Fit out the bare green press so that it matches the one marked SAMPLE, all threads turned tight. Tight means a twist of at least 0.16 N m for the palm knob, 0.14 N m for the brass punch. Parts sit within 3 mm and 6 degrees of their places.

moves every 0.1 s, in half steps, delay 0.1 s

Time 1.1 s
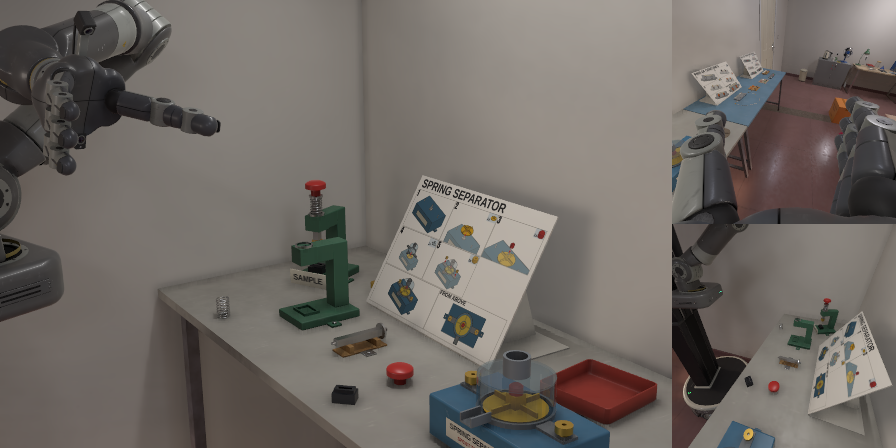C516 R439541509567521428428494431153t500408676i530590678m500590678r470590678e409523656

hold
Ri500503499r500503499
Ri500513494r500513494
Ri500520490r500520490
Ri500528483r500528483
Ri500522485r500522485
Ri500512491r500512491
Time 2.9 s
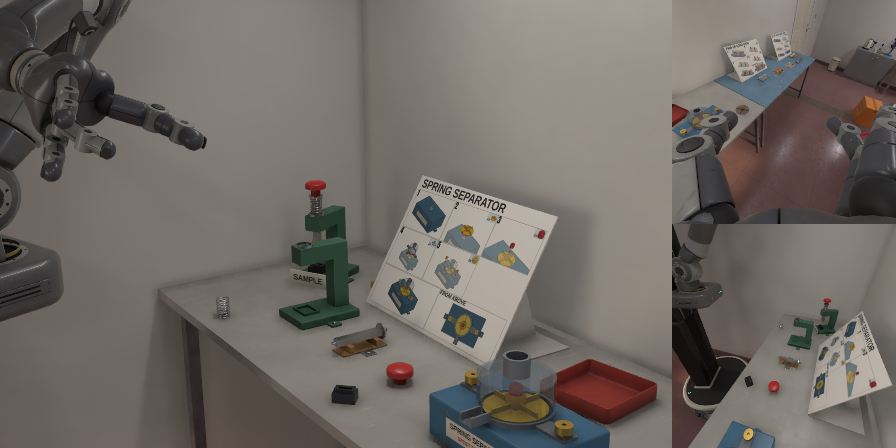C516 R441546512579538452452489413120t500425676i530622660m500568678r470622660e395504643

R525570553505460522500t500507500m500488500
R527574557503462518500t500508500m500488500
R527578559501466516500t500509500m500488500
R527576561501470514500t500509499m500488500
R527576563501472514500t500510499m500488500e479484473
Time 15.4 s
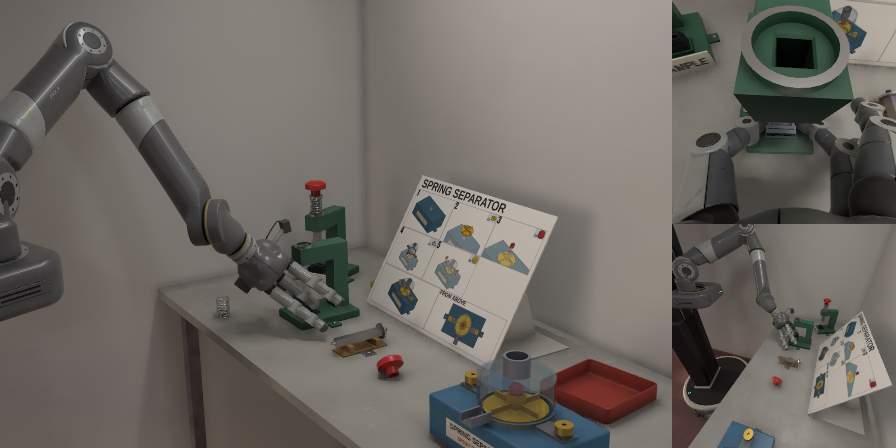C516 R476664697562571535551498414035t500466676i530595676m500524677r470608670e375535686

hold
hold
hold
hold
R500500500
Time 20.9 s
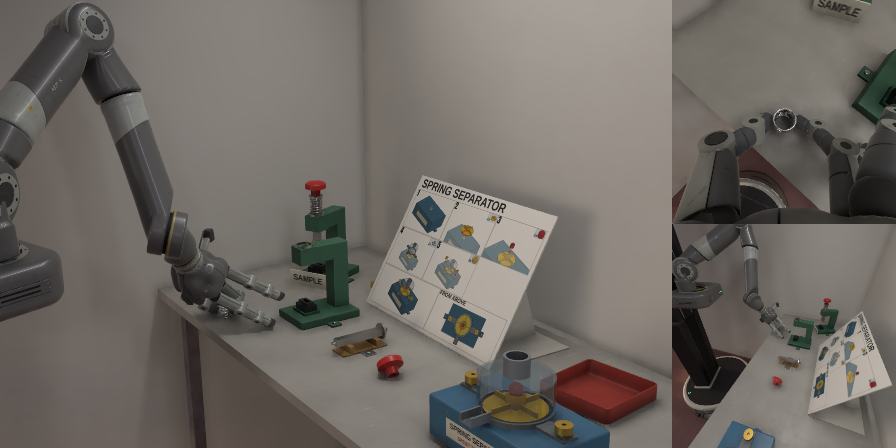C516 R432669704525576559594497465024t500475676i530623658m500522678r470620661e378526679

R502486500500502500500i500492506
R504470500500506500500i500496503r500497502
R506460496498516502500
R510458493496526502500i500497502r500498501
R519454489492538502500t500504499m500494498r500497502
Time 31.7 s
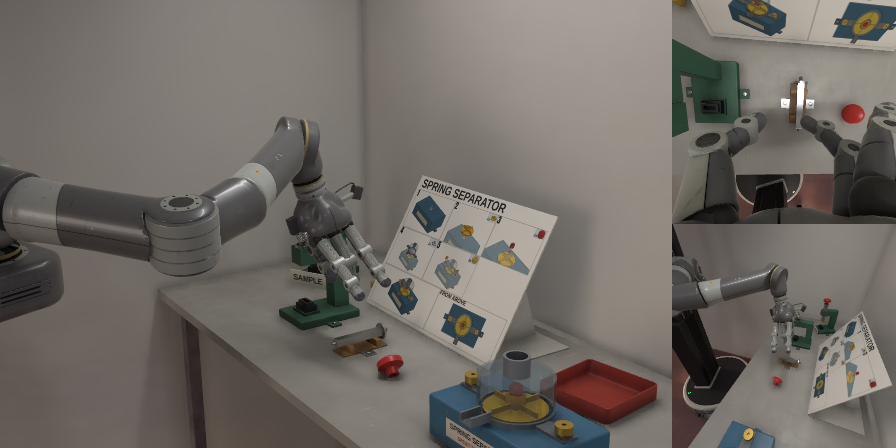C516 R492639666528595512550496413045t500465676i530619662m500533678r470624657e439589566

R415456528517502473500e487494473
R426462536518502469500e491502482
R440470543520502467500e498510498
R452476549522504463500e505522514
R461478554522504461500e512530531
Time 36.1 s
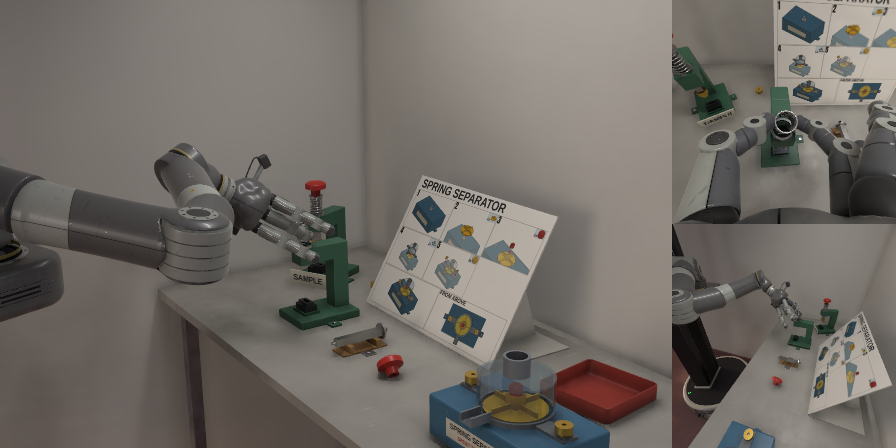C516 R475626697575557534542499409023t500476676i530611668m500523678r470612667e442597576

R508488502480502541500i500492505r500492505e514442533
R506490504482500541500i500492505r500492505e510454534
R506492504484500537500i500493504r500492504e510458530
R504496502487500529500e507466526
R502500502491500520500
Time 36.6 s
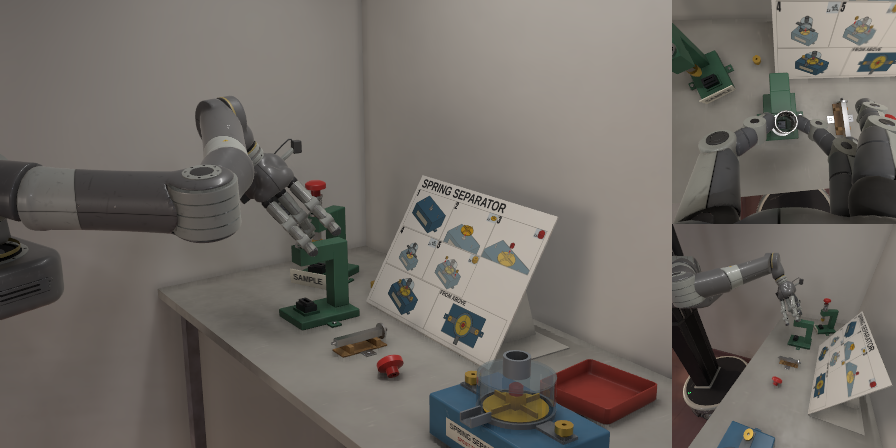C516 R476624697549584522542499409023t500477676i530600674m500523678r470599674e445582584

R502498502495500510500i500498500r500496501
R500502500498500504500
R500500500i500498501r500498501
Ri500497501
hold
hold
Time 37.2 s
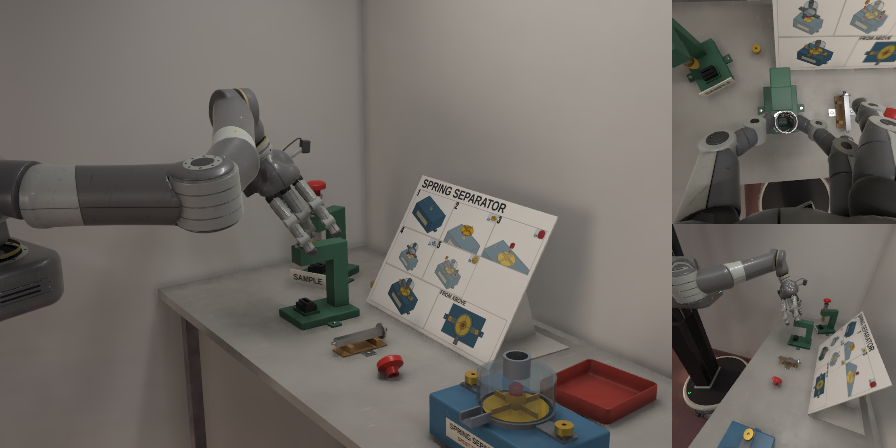C516 R476624697543588519542499409023t500477676i530595676m500523678r470595676e446579587

hold
hold
R500506502492502500500
R500512506484502501500
R500512506
R500508502496500500500
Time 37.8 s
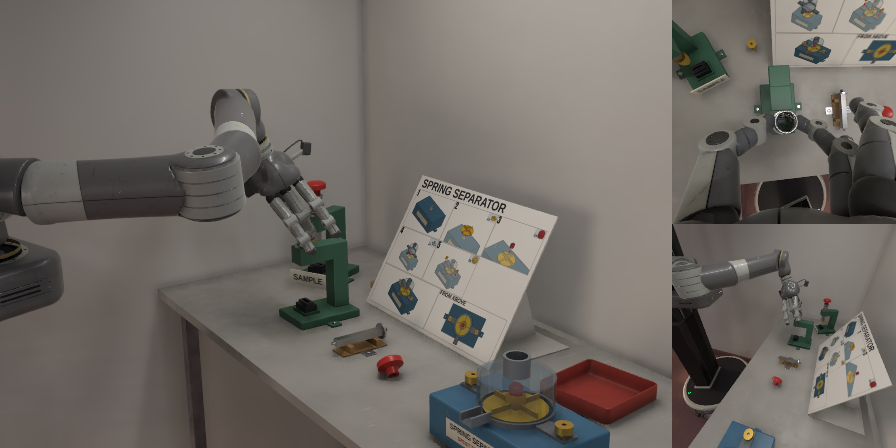C516 R476626698543590513541493409023t500477676i530594676m500523678r470595676e446576591

hold
R502502500
R502502502
R504500502
R502500500502500496500e500510498
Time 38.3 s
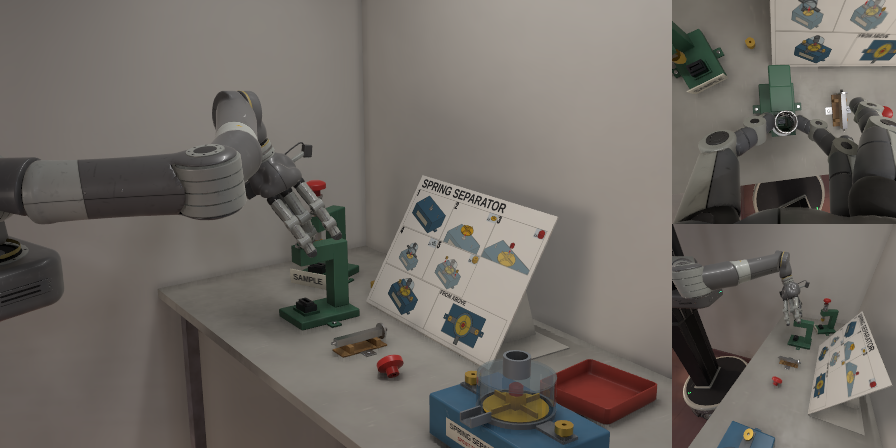C516 R477627698543590512541492409023t500477676i530594676m500523678r470595676e446576592

R498502498506500492500e499520488
R496502498507498486500
R494504496507498482500
R492508496507500484500
R494506498505500488500
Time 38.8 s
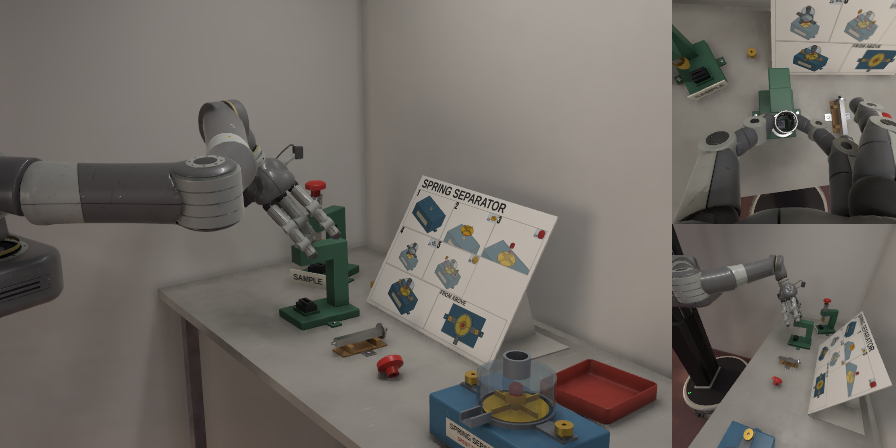C516 R476628698553583517541492409023t500477676i530594676m500523678r470595676e446580589

R498504498504498494500
hold
R500500500500500500500
hold
hold
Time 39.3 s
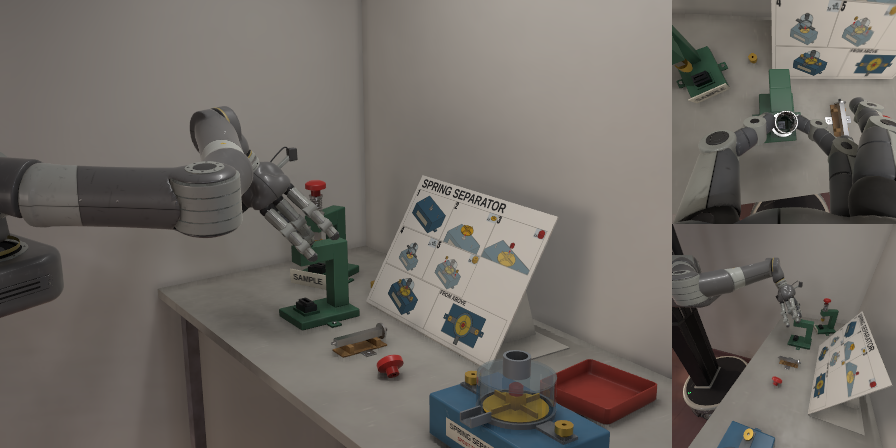C516 R476628698556581519541493409023t500477676i530594676m500523678r470595676e446582587

Rt500504499m500494498
Rt500501500m500499500
Rt500498500m500501500
Rt500497500m500502500
Rt500496500m500503500
R498498500t500491500i500509496m500508500r500509496
R492488496t500491500i500517491r500519490
R486478493i500517491m500505500r500520489
R477468483500500502500t500497500i500516490r500515490
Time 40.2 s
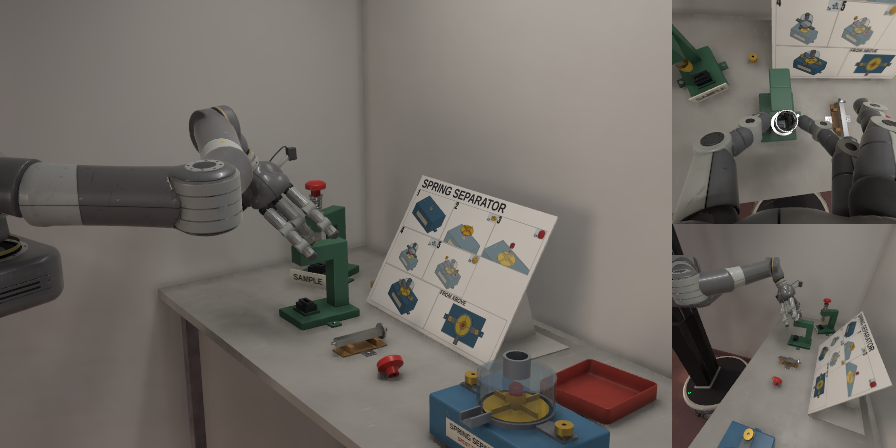C516 R475627697556581519541493409039t500468676i530602673m500531678r470603672e446580586

R473466473498500504500i500514490r500509493e495468480
R480480457497498510500i500512491e490482464
R489500442493498516500r500505496e489500448
R506516426491496522500r500505496e483514437
R526528417489496525500i500502498r500505496e481528433
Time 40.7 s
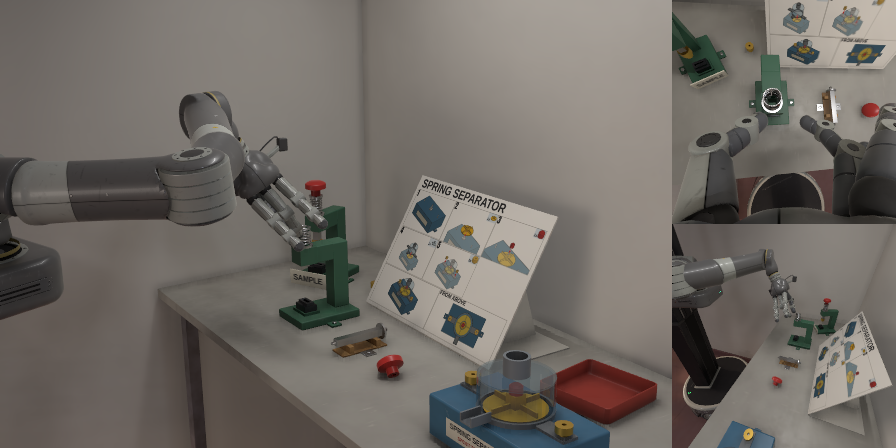C516 R469622688550585517543493410044t500466676i530623659m500532678r470618663e444575578

R546538420489496525500r500505495
R565536433491496522500e486534465
R576542450491496520500r500504496e493538490
R582546464491496518500r500503497e503534512
R587552475491498514500r500503497e507532526
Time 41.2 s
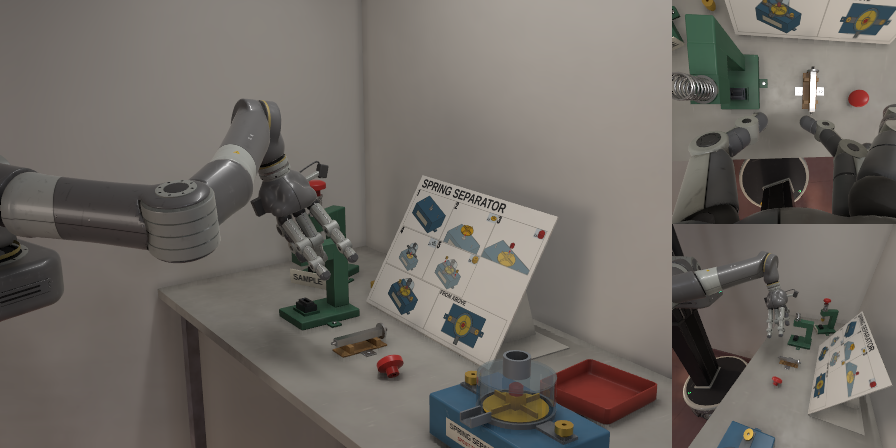C516 R482632668529595511548496413044t500466676i530625657m500532678r470620661e439585566

R585558484493498512500e512536539
R580556490495498510500r500503497e512532543
R572558492494498508500r500503497e510528544
R556554497496500506500r500506495e508528542
R540548500498500502500e506526532
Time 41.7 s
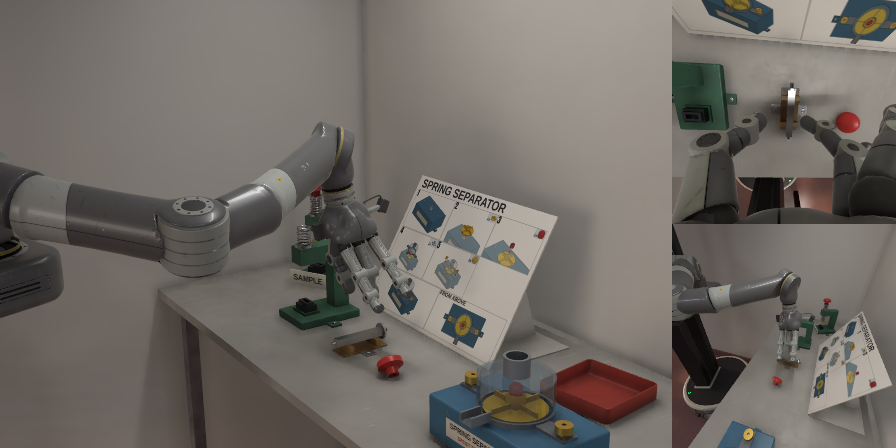C516 R505647663515599506551497414044t500466676i530625657m500532678r470618663e442593576

R522536501498500500500r500508493e501522518
R510522501r500503497
R504510502
R500504502
hold
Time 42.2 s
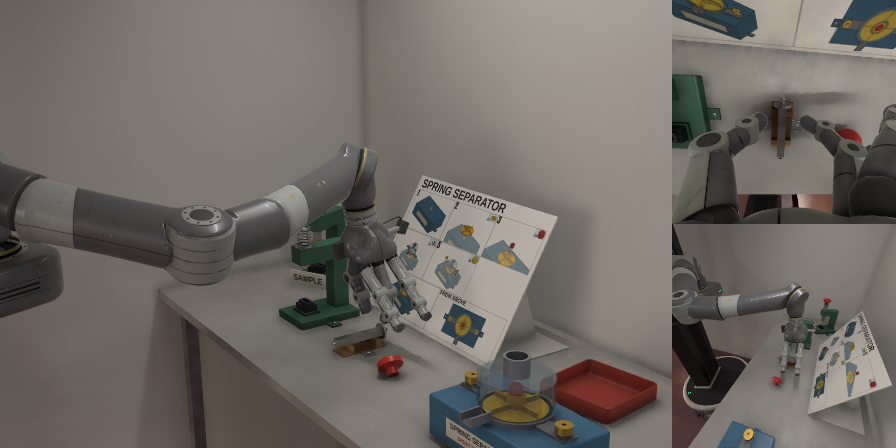C516 R511656663513599504551497414044t500466676i530625657m500532678r470624657e443598582

hold
hold
R506512504
R513526509
R513536509
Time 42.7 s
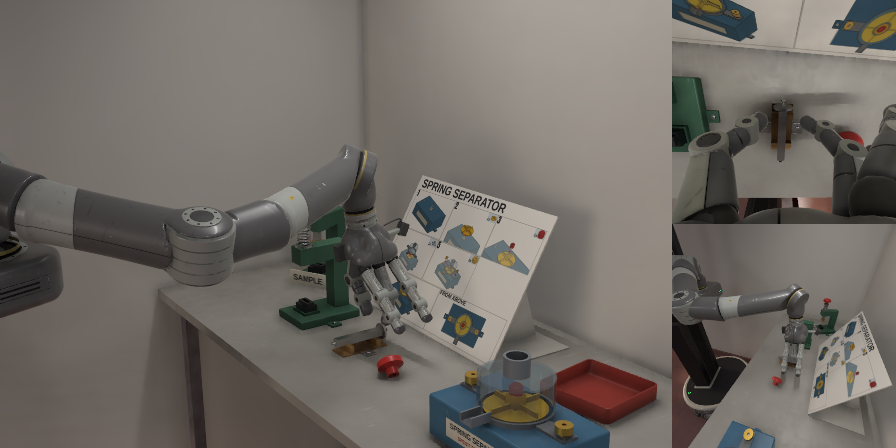C516 R512658663513599504551497414044t500466676i530625657m500532678r470625657e443598582

R508540506
R504534502500500498500e494524504
R500524502e494520500
Re498508500
R500502500
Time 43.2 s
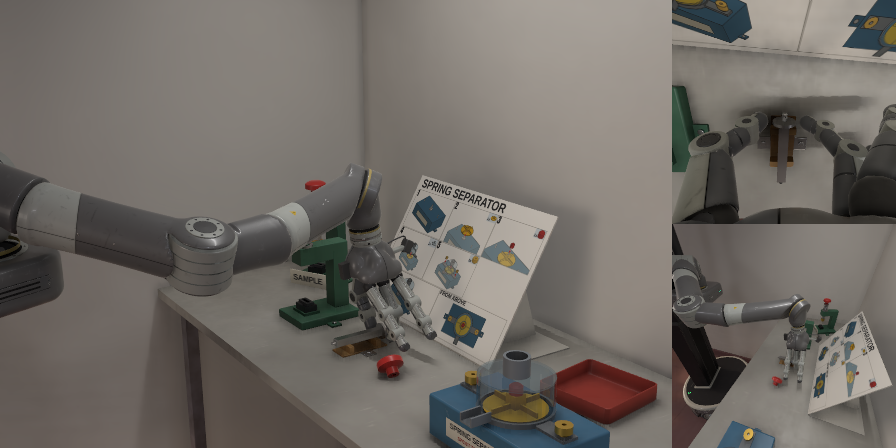C516 R513666665514599504551497414044t500466676i530625657m500532678r470625657e442603585

hold
hold
Rt500505500m500495500
hold
Rt500506500m500494500
Rt500505500m500494500
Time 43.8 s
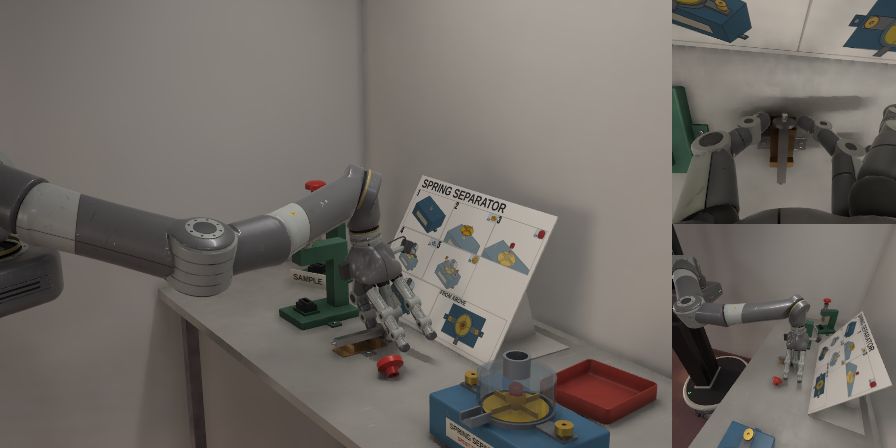C516 R513666665514599504551496414036t500469676i530625657m500529678r470625657e442604585

Rt500505500m500494500
Rt500505500m500494500
Rt500504499m500494498
Rt500511496i500494505m500482493r500495505
Rt500518492i500493506m500471487r500493506
Rt500521491i500493506m500468485r500493506
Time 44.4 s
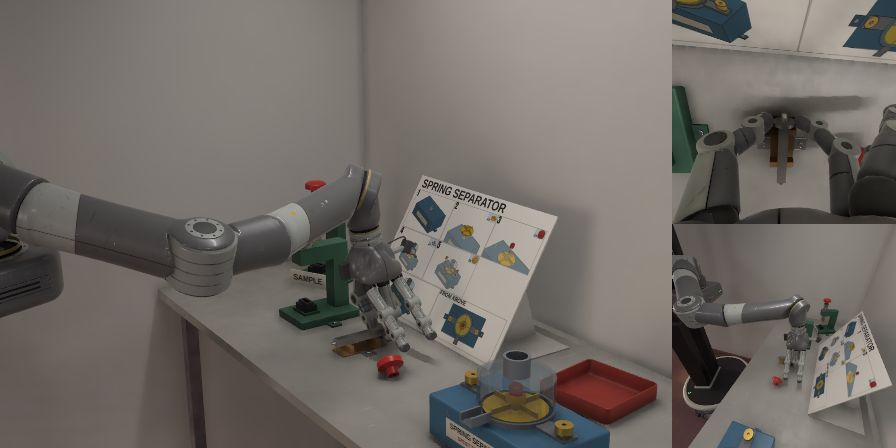C516 R514666665514599504551496414027t500474676i530624658m500524678r470624658e442604585

R498496500t500521492i500492506m500468486r500492506
R498484498502500496500i500492506r500492506
R496468496506500492500i500492506r500492506
R490450495509498486500i500492505r500492505e490498456
R484438491511498481500i500492505r500492505e483502443
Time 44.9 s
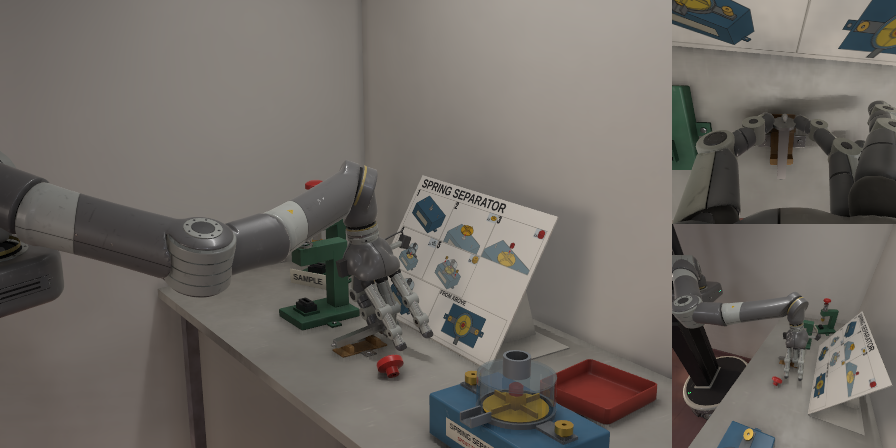C516 R513663664517598506551496414025t500475675i530612667m500523678r470612667e442603582

R479434487513500479500i500492505r500493504e477504433
R473436483515500475500i500492504r500493504e470512429
R467442480517498473500
R465444478519498473500i500496502r500495502
R465444480521498471500i500496502e448540433
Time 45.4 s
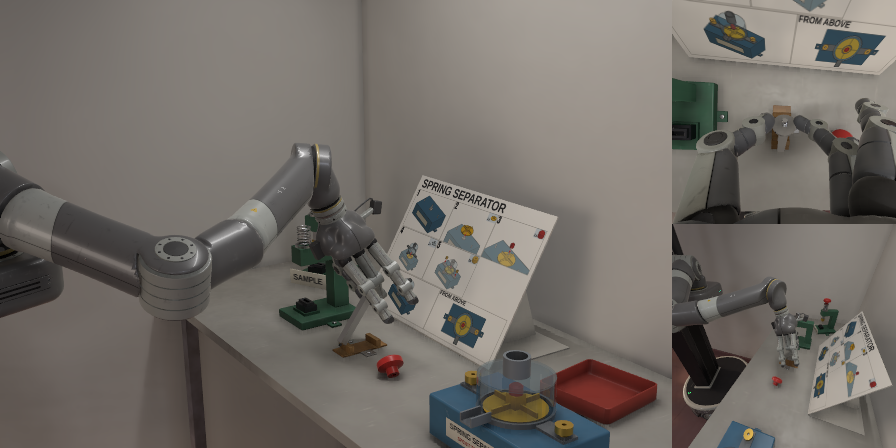C516 R507646661539590519552496414024t500475675i530599674m500523678r470601674e434606563

R467442482520498469500i500496502r500497501e445550443
R473442485519500471500r500496502e451532450
R481446489515500475500e466500454
R492460494511498481500e478492469
R498474498507498490500
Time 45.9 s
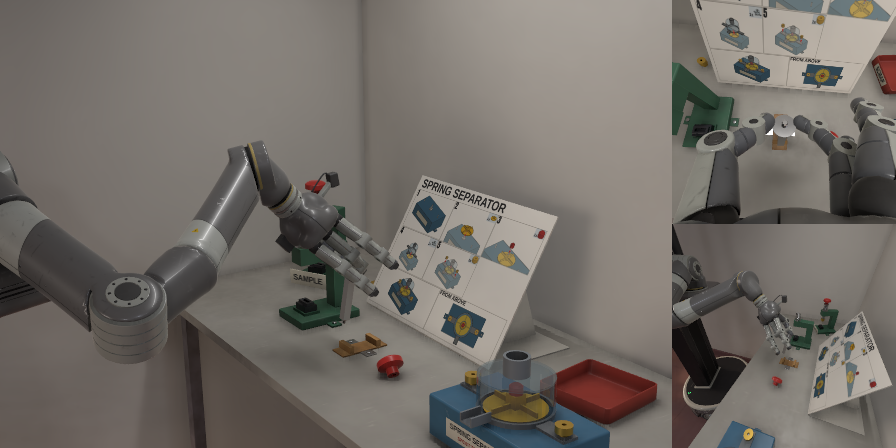C516 R499630656562571534551496414024t500476675i530595676m500523678r470595676e421613547

R500486498504500496500
hold
hold
hold
hold
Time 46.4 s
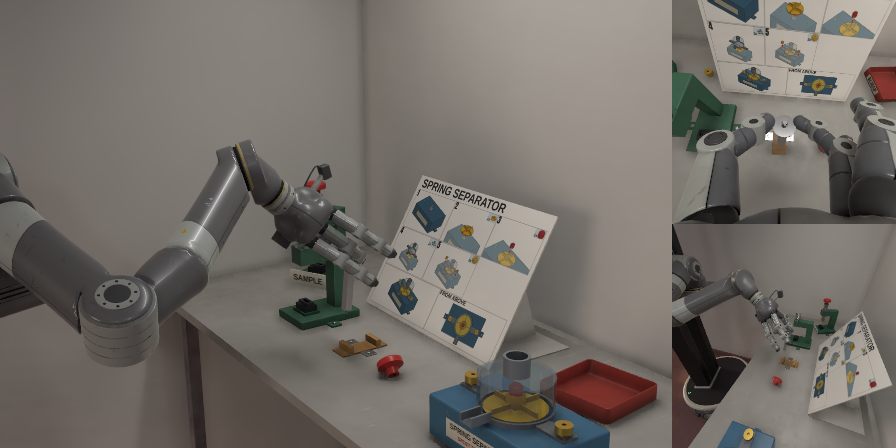C516 R499626656565567536551497414024t500476675i530595676m500523678r470594677e419613545

R496484506
R493468512e520478507
R483452529e533464514
R474440545500500498500e541448528
R465432562e548434540
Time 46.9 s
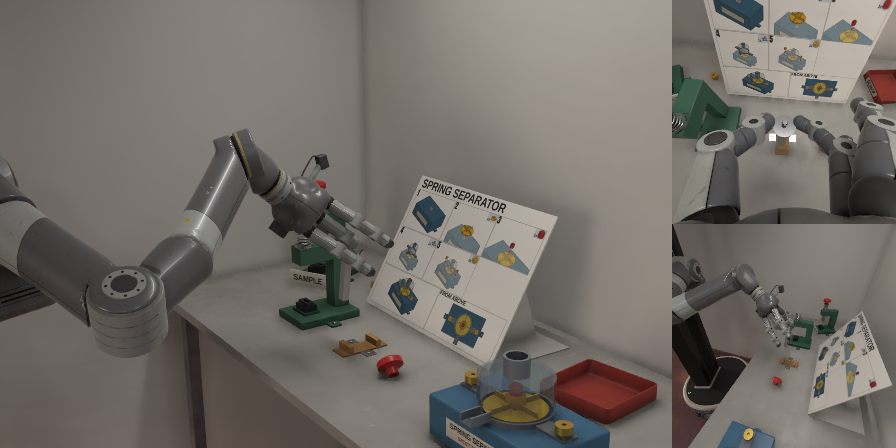C516 R498620659565567536551497414024t500476675i530595676m500523678r470594677e423609547

R460434570502500498500e549430550
R458436574502502498500e547428552
R458438574e545426562
R460444570500500498500e537430558
R463450564502500496500e529438553
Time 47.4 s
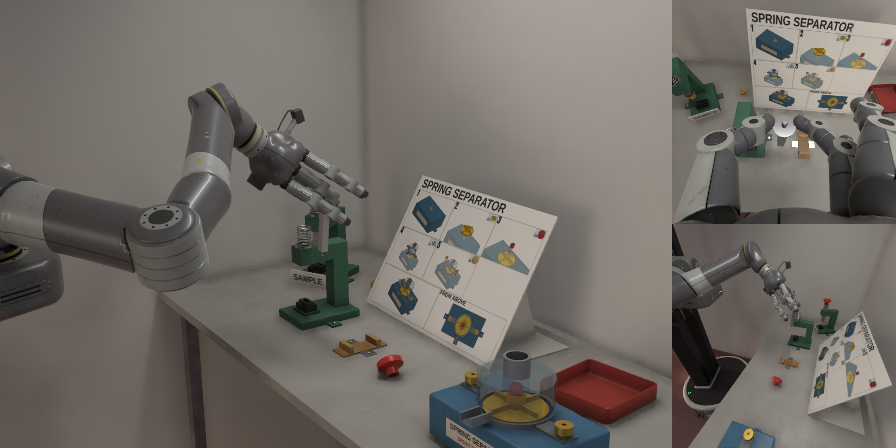C516 R487602678567565536550496414024t500476675i530595676m500523678r470594677e436589560

R471460550e520456545
R478472535502502496500
R483480527504502494500
R485488523504502494500
R483490527504502494500
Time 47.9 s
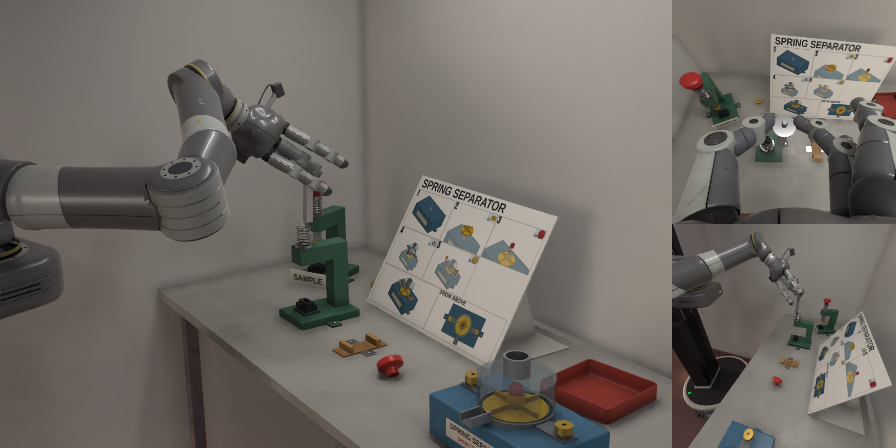C516 R479592691570562536549496413024t500476675i530595676m500523678r470594677e442577572

R482496533504502494500e510494532
R485508525
R493514510
R498508502
R498504500
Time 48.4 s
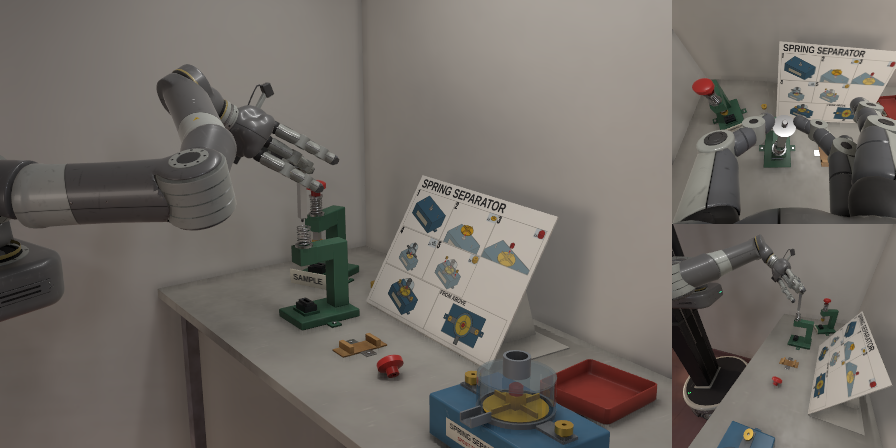C516 R476593698573558537547496412024t500476675i530595676m500523678r470594677e443575578

hold
hold
hold
R500506500502500498500
R500514500
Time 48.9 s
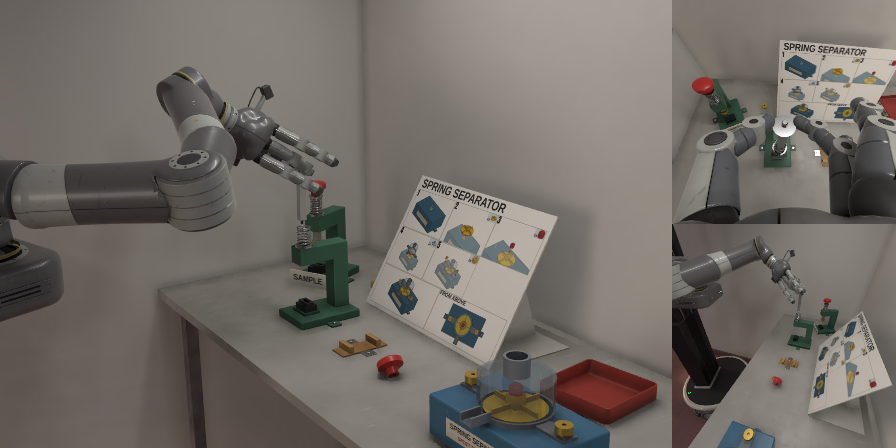C516 R476593698573558537548496412024t500476675i530595676m500523678r470594677e443576578

R500524498
R500528498502500500500e500528496
R500530500
R500532500
R498532500e498520500
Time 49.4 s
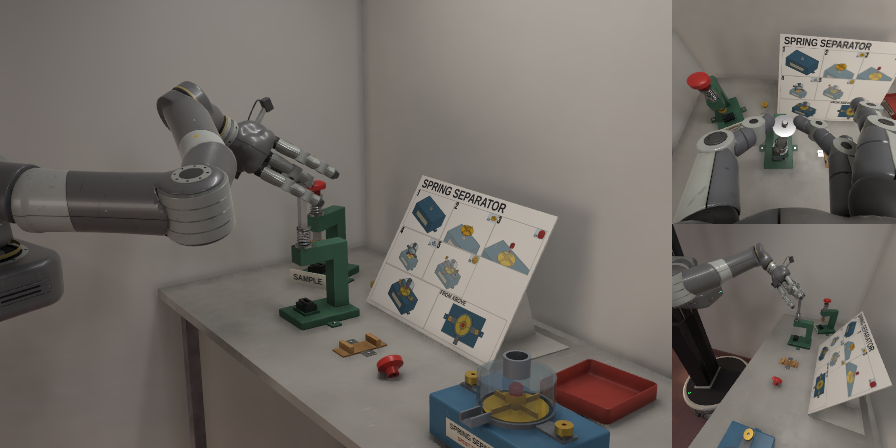C516 R476600698573557538547497412024t500476675i530595676m500523678r470594677e443582577

R498532498e498524500
R500532498e498524496
R500534500e498524500
R500530500e498518496
R498532500e498520496
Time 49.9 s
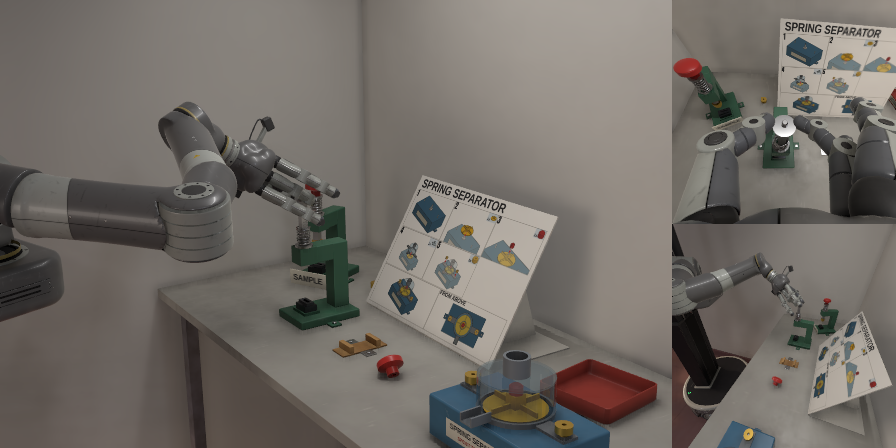C516 R476609698573557538547497412024t500476675i530595676m500523678r470594677e443588576

R498532500e498522496
R500532500e496524498
R500532500e496522498
R498530500e496520500
R498524500
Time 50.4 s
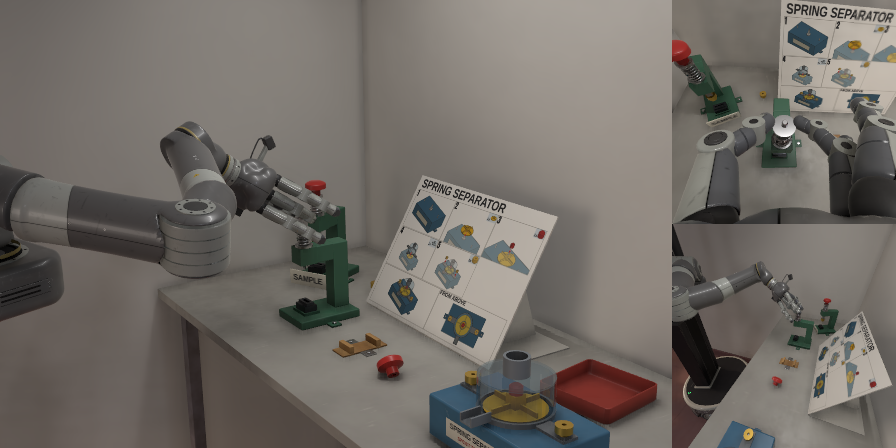C516 R476619698573557538547497412024t500476675i530595676m500523678r470594677e442594575

R500516500
hold
hold
hold
hold
hold
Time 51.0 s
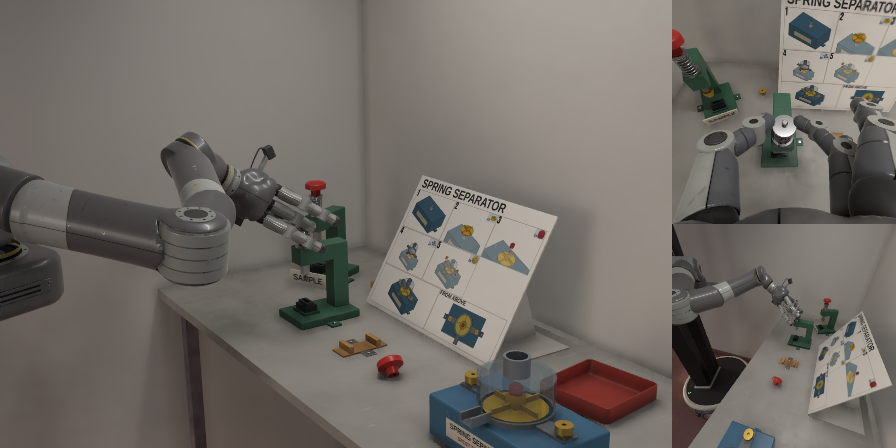C516 R476622698573557538547497412024t500476675i530595676m500523678r470594677e441596575

R500500500
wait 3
Rt500512496m500480493
R500502500t500502499m500496499
Rt500499500m500501500
Rt500498500m500502500
R500502500t500497500m500503500
R498500498t500494500i500505497m500506500r500506497
R490490495t500491500i500517491m500507500r500517491
R479482489t500494501i500519489r500517491
R475476485498496502500i500518488r500516490
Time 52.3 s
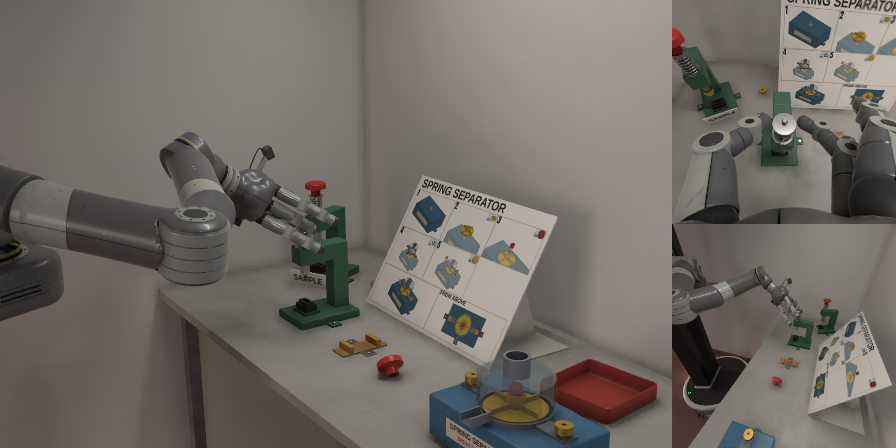C516 R475622697573557538547497412038t500469675i530601674m500530678r470601674e441596575

R479474485496490504500t500499500i500512491m500501500r500513491e495480478
R494476492493482510500i500510492r500510492e493484474
R510478499489474517500i500507494r500509493e491486472
R526480509485464519500e493484478
R535484516481456521500r500503497e500484494
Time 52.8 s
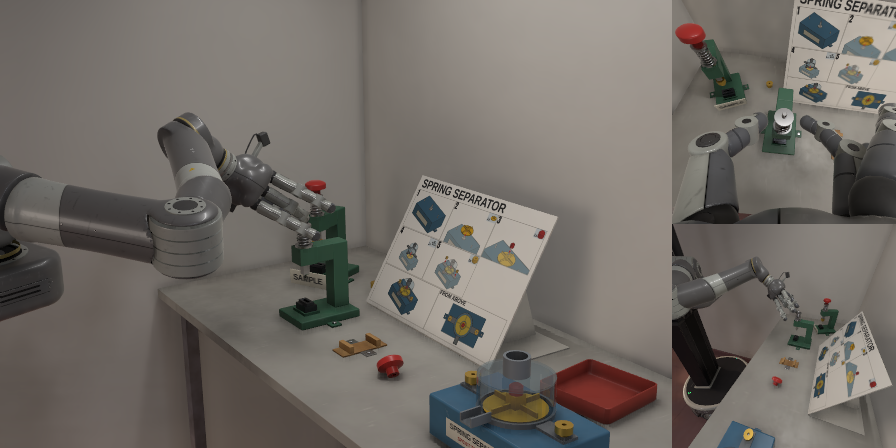C516 R472616695563564543559496419044t500466676i530622659m500533678r470621660e440591569

R539488522477452521500e509480518
R540492530475450521500r500503497e518476545
R536498538473452517500e523476567
R530502542473452513500
R526504543471452512500
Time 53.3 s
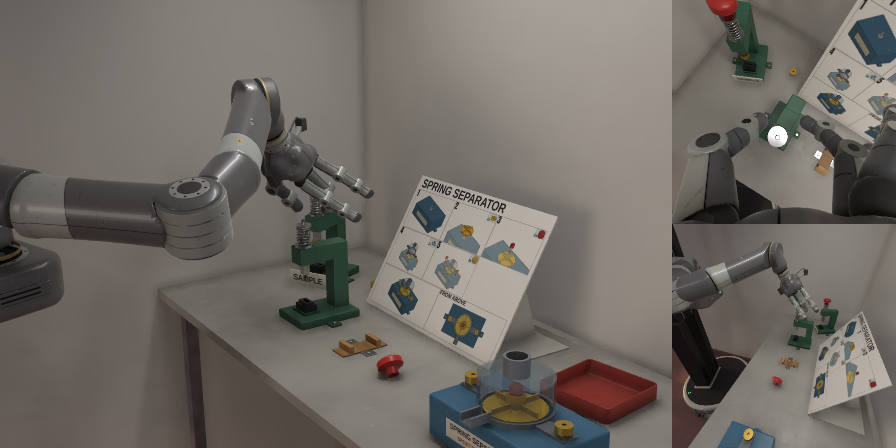C516 R481614702528584547589496454044t500466676i530624657m500533678r470622660e443585577

R524506543470452508500r500504496
R520506541470452504500e510468610
R516508539468454502500e502470614
R514506535468454498500e496470618
R514504531468454494500e486470609
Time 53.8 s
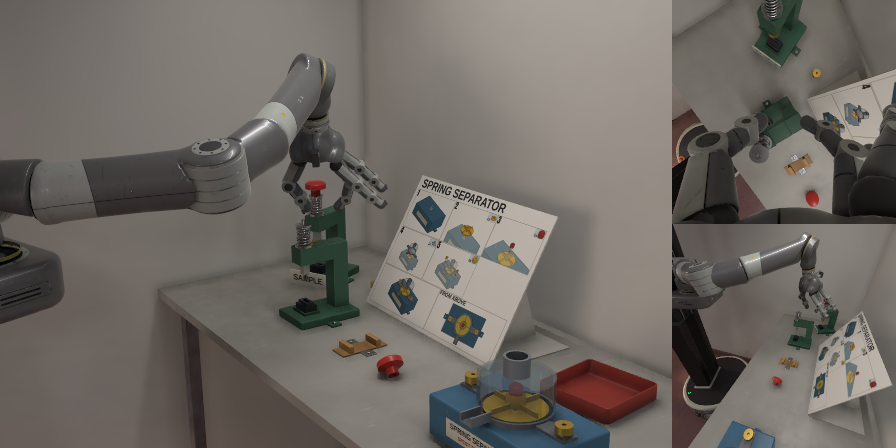C516 R487616713503596527600496501044t500466676i530624657m500533678r470622659e447575606

R509506526470454492500e481478601
R507504524471458489500
R505502518477464487500
R505502512481470487500
R504500506487480491500
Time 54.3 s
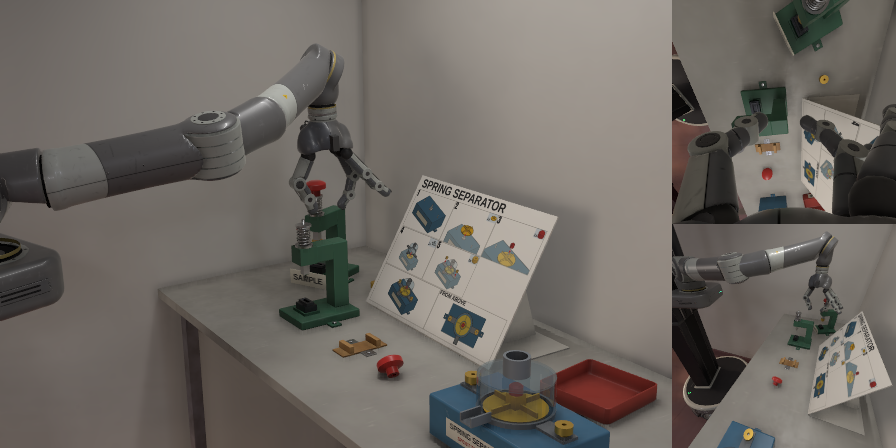C516 R489617720504600502590496543044t500466676i530624657m500533678r470622659e442569633

R502500504492488494500
hold
hold
R500500500500500498500
hold
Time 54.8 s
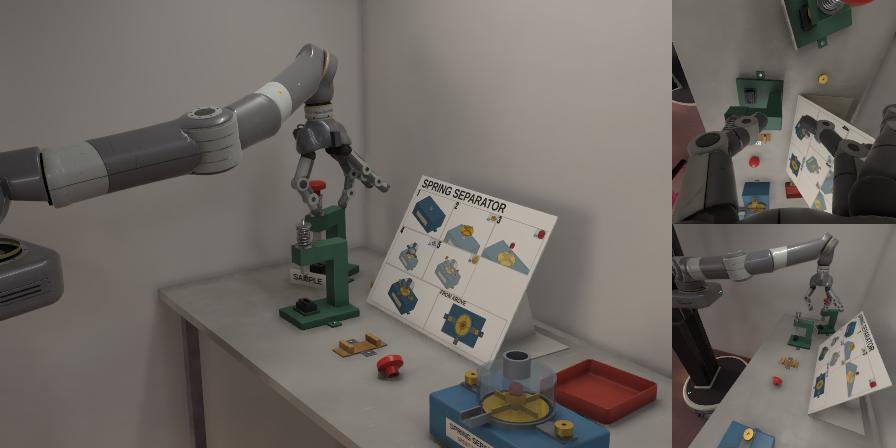C516 R490617721508600495585495553044t500466676i530624657m500533678r470622659e441568637

hold
B501500500
B509500500
B524500500
B538500500
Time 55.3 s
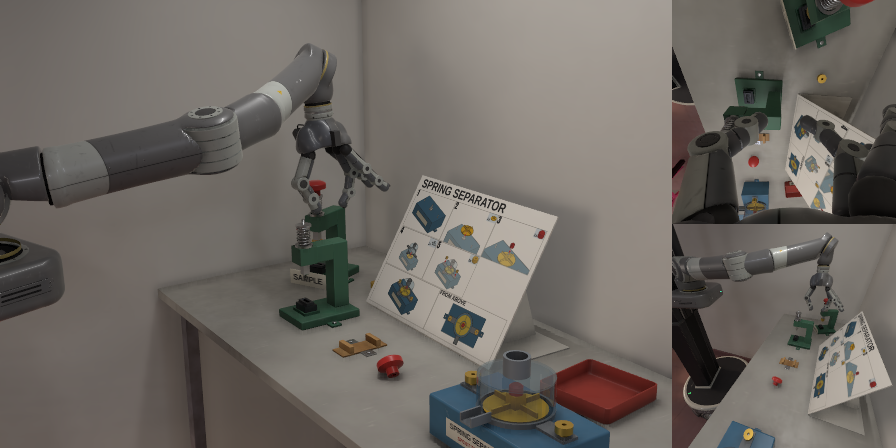C516 R490617721509599495585494553044t500466676i530624657m500533678r470622659e442568638

B548500500
B550500500
B546500500
B536500500
B521500500
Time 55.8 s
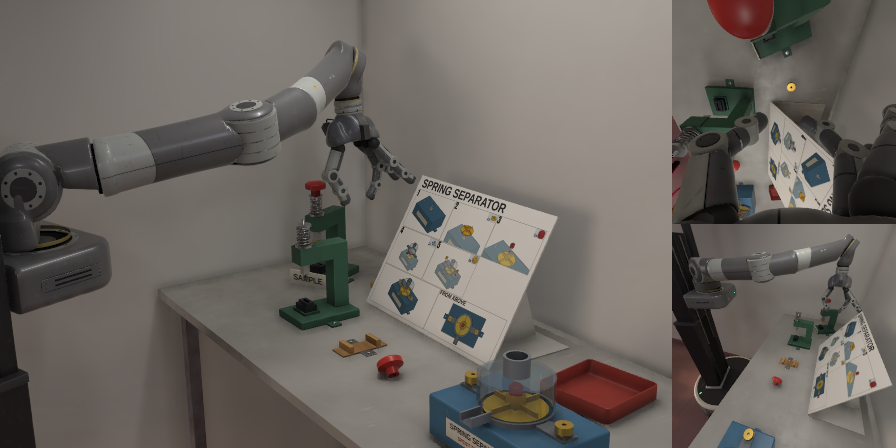C516 R507617741509599495585495553044t500466676i530624657m500533678r470622659e457568657

hold
hold
hold
hold
R500514500t500502500m500497500r500503497
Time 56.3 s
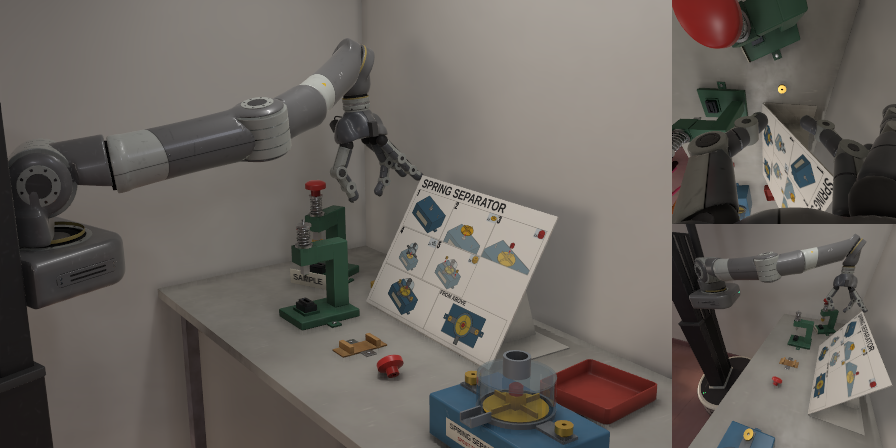C516 R510617744509599495585495553044t500466676i530624657m500533678r470622659e461568661

R500526498t500504499i500499501m500493498r500502498
R504548498t500502500i500501500m500498500r500503497
R506568496t500505499i500498502m500492498r500502498
R506582492t500500501i500500499m500502501r500505496
R509586489e507556486
